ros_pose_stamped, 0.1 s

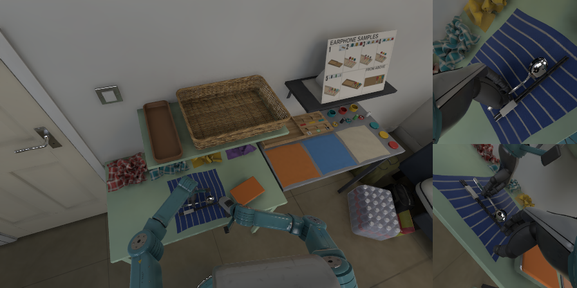R 448 -94 52, 0 -1 -100, 98 21 0, 36, tips 15 21 124, 21 72 125, 4 72 126. L 534 41 27, -49 1 -87, -87 2 49, 0, tips 15 -39 123, 22 -51 124, 5 -53 124. Base. Camera 156 110 1095, 53 -23 -81, -32 -95 6
right_pose: {position: {x: 0.4483, y: -0.0938, z: 0.0524}, orientation: {x: 0.628, y: 0.778, z: -0.002, w: 0.003}}
right_gripper: {position: 0.0358}
right_thumb: {thumb_x: 0.0150, thumb_y: 0.0213, thumb_z: 0.1242}
right_index: {index_x: 0.0211, index_y: 0.0720, index_z: 0.1255}
right_middle: {middle_x: 0.0041, middle_y: 0.0722, middle_z: 0.1256}
left_pose: {position: {x: 0.5338, y: 0.0406, z: 0.0271}, orientation: {x: 0.674, y: -0.693, z: -0.183, w: 0.178}}
left_gripper: {position: 0.0000}
left_thumb: {thumb_x: 0.0155, thumb_y: -0.0394, thumb_z: 0.1228}
left_index: {index_x: 0.0218, index_y: -0.0514, index_z: 0.1244}
left_middle: {middle_x: 0.0048, middle_y: -0.0533, middle_z: 0.1237}
base: {forward: 0.0000, left: 0.0000, turn_left: 0.000}

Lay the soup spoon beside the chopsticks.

right_pose: {position: {x: 0.4482, y: -0.0938, z: 0.0525}, orientation: {x: 0.628, y: 0.778, z: -0.001, w: 0.003}}
right_gripper: {position: 0.0360}
right_thumb: {thumb_x: 0.0152, thumb_y: 0.0210, thumb_z: 0.1242}
right_index: {index_x: 0.0210, index_y: 0.0715, index_z: 0.1254}
right_middle: {middle_x: 0.0041, middle_y: 0.0719, middle_z: 0.1255}
left_pose: {position: {x: 0.5335, y: 0.0399, z: 0.0262}, orientation: {x: 0.674, y: -0.693, z: -0.185, w: 0.178}}
left_thumb: {thumb_x: 0.0160, thumb_y: -0.0409, thumb_z: 0.1223}
left_index: {index_x: 0.0213, index_y: -0.0504, index_z: 0.1240}
left_middle: {middle_x: 0.0048, middle_y: -0.0533, middle_z: 0.1238}
